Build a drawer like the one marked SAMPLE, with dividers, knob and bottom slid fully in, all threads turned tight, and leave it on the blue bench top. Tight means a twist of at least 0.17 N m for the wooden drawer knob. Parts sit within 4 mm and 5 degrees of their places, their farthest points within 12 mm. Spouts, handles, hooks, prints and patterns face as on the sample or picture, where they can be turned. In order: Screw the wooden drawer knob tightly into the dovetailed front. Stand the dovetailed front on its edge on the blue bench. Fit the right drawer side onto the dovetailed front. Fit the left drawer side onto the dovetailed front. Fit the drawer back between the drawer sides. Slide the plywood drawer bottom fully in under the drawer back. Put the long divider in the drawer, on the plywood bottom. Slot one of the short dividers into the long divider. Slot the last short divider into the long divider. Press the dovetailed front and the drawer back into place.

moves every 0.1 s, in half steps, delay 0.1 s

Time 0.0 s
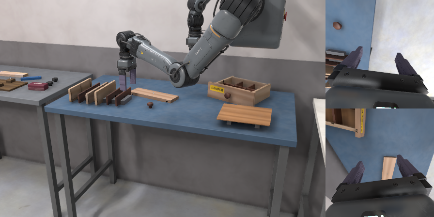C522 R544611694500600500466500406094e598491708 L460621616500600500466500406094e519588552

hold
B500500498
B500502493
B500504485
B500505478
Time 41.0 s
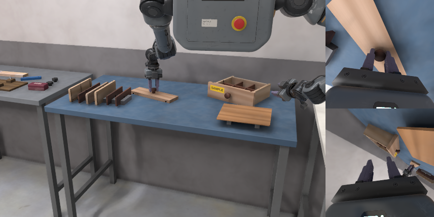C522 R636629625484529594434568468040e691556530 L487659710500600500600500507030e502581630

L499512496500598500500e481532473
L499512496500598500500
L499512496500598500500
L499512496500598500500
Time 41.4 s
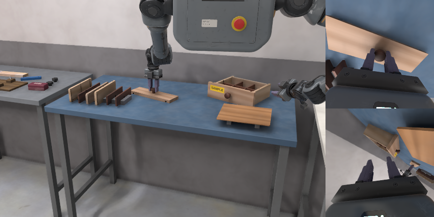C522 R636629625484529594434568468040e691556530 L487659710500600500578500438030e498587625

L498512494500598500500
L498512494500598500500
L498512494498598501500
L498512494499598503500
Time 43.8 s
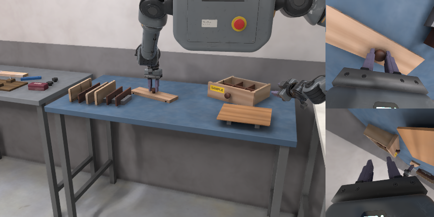C522 R636629625484529594434568468040e691556530 L487659710500600501408500539030e483586625

L498512494498556501500
L500512494499578503500
L500512494501586502500
L500512494500582500500
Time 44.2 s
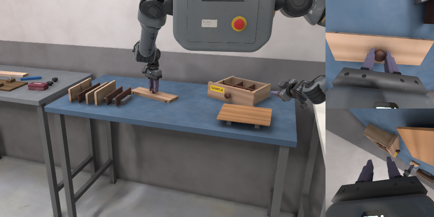C522 R636629625484529594434568468040e691556530 L487659710500600500440500580030e479582629

L498512494500550500500
L498510494501518502500
hold
hold
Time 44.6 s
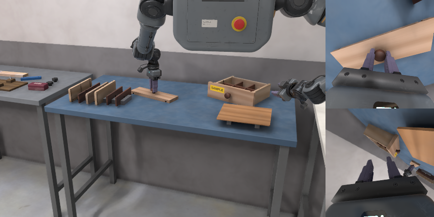C522 R636629625484529594434568468040e691556530 L487659710501600500460500592030e478580630

L500512494500514500500
L500512494500532500500
L500512494501556502500
L500512494501578502500
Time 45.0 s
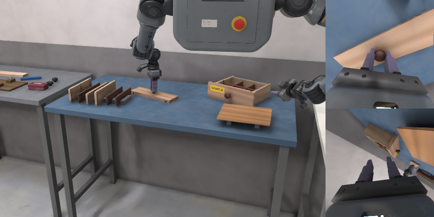C522 R636629625484529594434568468040e691556530 L487659710501600500483500599030e477578632

L498510494501586502500
L498510494501580502500
L498510494500552500500
hold
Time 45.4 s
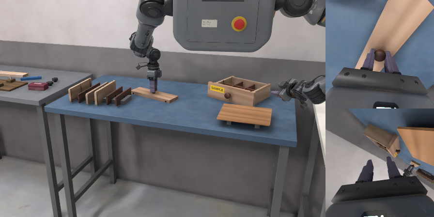C522 R636629625484529594434568468040e691556530 L487659710500600500536500593030e476573635

hold
hold
L500510494500514500500
L500510494500532500500
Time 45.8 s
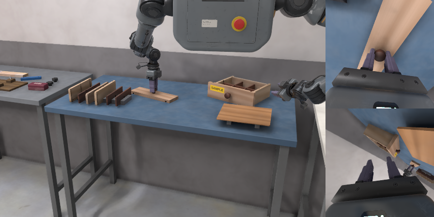C522 R636629625484529594434568468040e691556530 L487659710500600500542500591030e476573635

L500510494500558500500
L500510494500578500500
L498510494500586500500
L498510494500582500500
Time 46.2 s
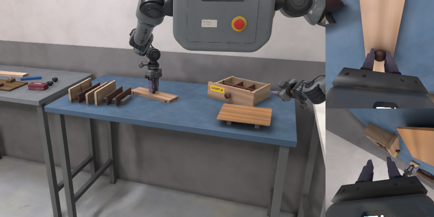C522 R636629625484529594434568468040e691556530 L487659710500600500582500557030e475570638

L498510494500550500500
L500510494500518500500
hold
hold
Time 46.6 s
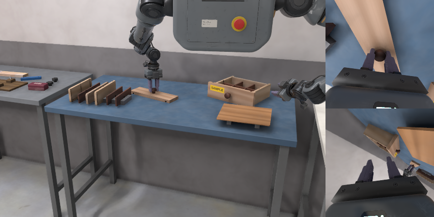C522 R636629625484529594434568468040e691556530 L487659710500600500593500537030e475569638

L498510494500500500513
hold
hold
hold
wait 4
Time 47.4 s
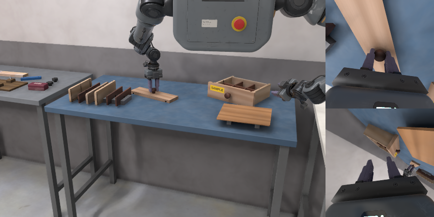C522 R636629625484529594434568468040e691556530 L487660710500600500593500537043e475569638

hold
L501500502
L501498502500492500500
L502492506500478500500
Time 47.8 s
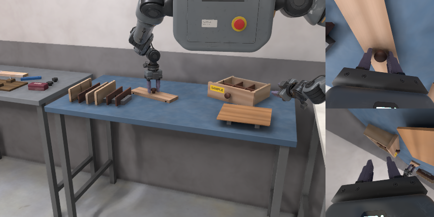C522 R636629625484529594434568468040e691556530 L487660710500600500593500538043e475569638

R500500500 L502490508500454500500
L501494504500426500500
L499500498500408500500e499524484
L499502498500404500500
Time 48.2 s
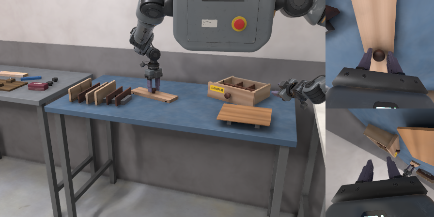C522 R636629625484529594434568468040e691556530 L488658711500600500567500574043e476571637

L499502498500404500500
L501500502500404500500
L500500500500402500500
L500500500500404500500
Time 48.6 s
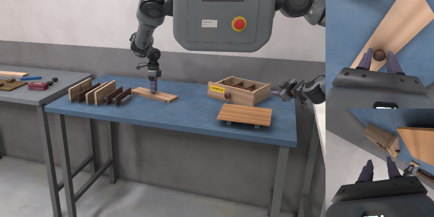C522 R636629625484529594434568468040e691556530 L487659711500600500499500600043e477576633

L500502500500404500500e515530476
L500500500500402500500
L501502497500404500500
L500502500501404502500
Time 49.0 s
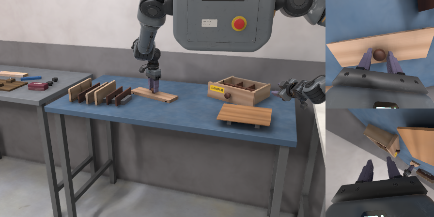C522 R636629625484529594434568468040e691556530 L487659711501600500430500572043e480583628

L500500500501404502500
L500500500500404500500
L500500500500404500500
L501500502500404500500
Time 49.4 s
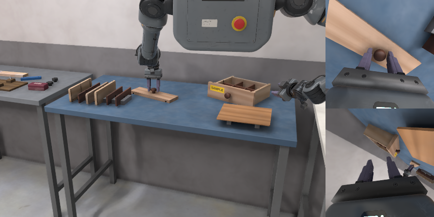C522 R636629625484529594434568468040e691556530 L487659711500600500400500505043e485588624

L500500500500426500500
L500500500500468500500
L500500500501494502500
hold
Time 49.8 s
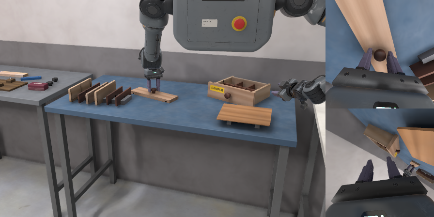C522 R636629625484529594434568468040e691556530 L487659711500600500407500462043e487589622

L500500500500500500460
L498500501500500500460
L500500500500502500460
L500500500500502500464
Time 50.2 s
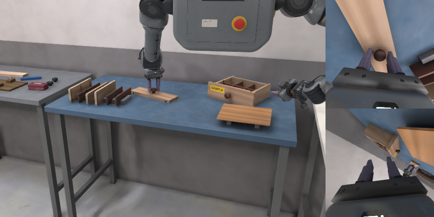C522 R636629625484529594434568468040e691556530 L487659711500600500407500462032e487589622

L500500500500500500500
hold
L500504500500508500500
L500510500500522500500
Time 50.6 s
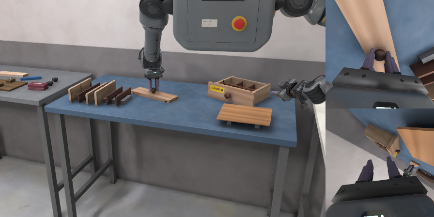C522 R636629625484529594434568468040e691556530 L487659711500600500406500465030e487589622

L500512500500542500500
L499514498500568500500
L499514498500584500500
L499514498500588500500
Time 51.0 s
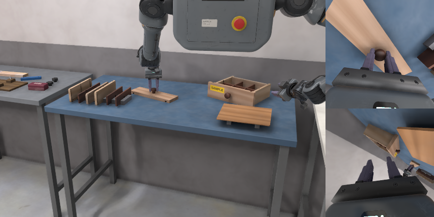C522 R636629625484529594434568468040e691556530 L487659711500600500401500511030e484586625

L499514496500568500500
L501512496500532500500
hold
hold
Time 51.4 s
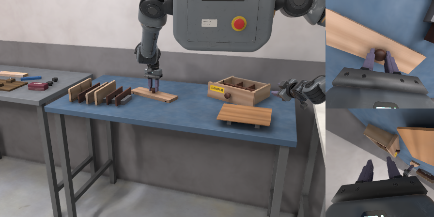C522 R636629625484529594434568468040e691556530 L487659711500600500408500540030e482585627

L501512496500516500500
L501514496500534500500
L501514496500556500500
L501514496500576500500
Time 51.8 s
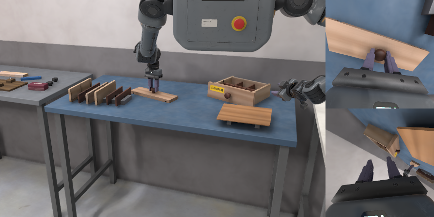C522 R636629625484529594434568468040e691556530 L487659711500600500421500562030e481583628

L499512496500586500500
L499512496500582500500
L499512496500550500500
L499512496500518500500
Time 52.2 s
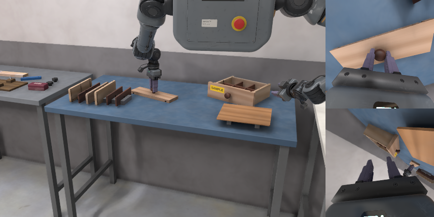C522 R636629625484529594434568468040e691556530 L487659711500600500464500593030e478578632

hold
hold
L499512496500516500500
L499512496500534500500
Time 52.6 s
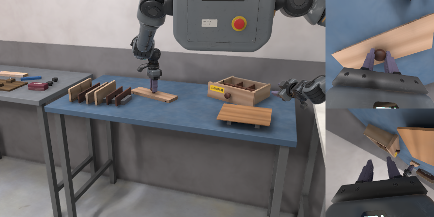C522 R636629625484529594434568468040e691556530 L487659711500600500470500595030e478578632

L499512496500556500500
L499512496501576502500
L499512496501586502500
L499512496500582500500
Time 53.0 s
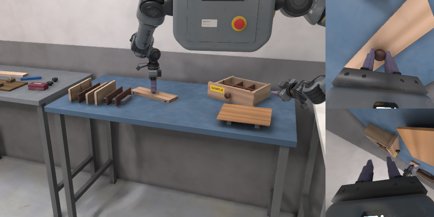C522 R636629625484529594434568468040e691556530 L487659711500600500521500598030e476573635

L500512494500552500500
L500512494
L500512494500510500500
hold
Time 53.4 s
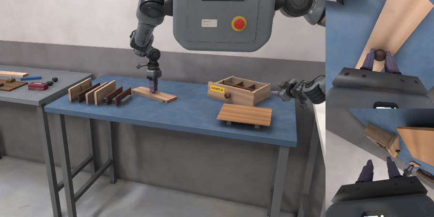C522 R636629625484529594434568468040e691556530 L487659712500600500541499591031e476572636

hold
R499492498e499494498 L499504492e501496497
R499478498e499480498 L499490492e501482497
R502464499e500466500 L501470496e502464499
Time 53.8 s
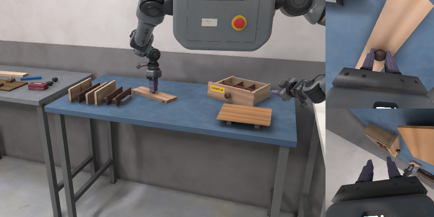C522 R636627625484529594434568468040e691554530 L487658710500600500543500590031e476570636

R501454502e501456502 L501450504e501456502
R501448502e503452501 L501442504e498456501
R500452500e502454499 L500448500e498458501
R499460498e500462500 L500458500e500458500
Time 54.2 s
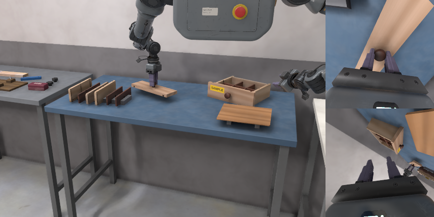C522 R636616625484529594434568468040e691543530 L487647711500600500543500590031e476561636

R500462500e498464501 L500460500e503460501
R501460502e498462501 L500460500e502460499
R500460500e498462501 L500458500e502458499
R500462500e498462501 L500460500e503458501
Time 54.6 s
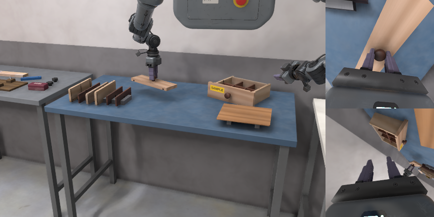C522 R636607625484529594434568468040e691534530 L487638711500600500543500590031e476551636

R498470501e496470499 L500468500e505458503
R498484501e496484499 L501484502e505474503
Re498496501
L499500498
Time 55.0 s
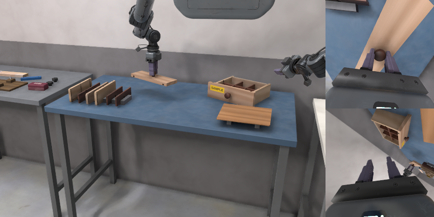C522 R636603625484529594434568468040e691530530 L487634711500600500543500590031e476546636

hold
hold
hold
L502498499500496500500
L503498497500490500500
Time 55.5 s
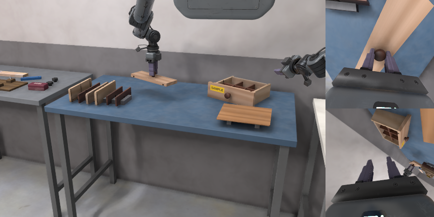C522 R636603625484529594434568468040e691529530 L487634711500600500543500590031e476546636

L506498494500482500500
L510496493500476500500
L511496490498468501500
L513496487498464501500
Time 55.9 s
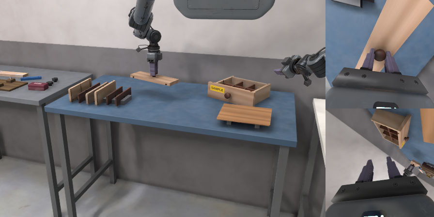C522 R636603625484529594434568468040e691529530 L489633709500600500528500596031e476549634

L513496487500464500500
L513498487500462500500
L513498489500462500500
L515498489500464500500
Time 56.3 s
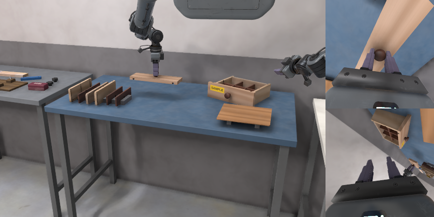C522 R636603625484529594434568468040e691529530 L492633706500600500498500600031e477553630

L513496487500464500500
L513496487500462500500
L513498487500462500500
L513498487500464500500
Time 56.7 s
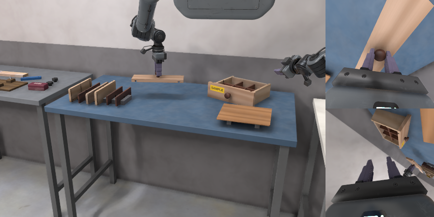C522 R636603625484529594434568468040e691529530 L495632703500600500470500595031e480558626

L515498487500464500500
L513496487500462500500
L513496487500462500500
L513496489500464500500
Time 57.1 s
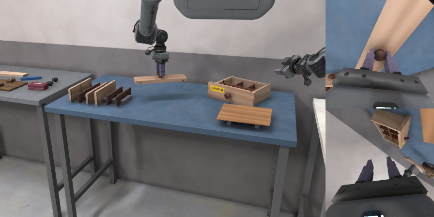C522 R636603625484529594434568468040e691529530 L498632700500600500443500582031e483562622

L515498489500464500500e524522477
L513498487500462500500e526522475
L514498485500462500500
L513496489500464500500
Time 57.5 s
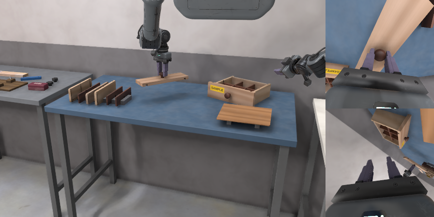C522 R636603625484529594434568468040e691529530 L501632697500600500422500562031e488567616

L513496489500464500500
L513498487500462500500
L513498487500464500500
L513496487500464500500
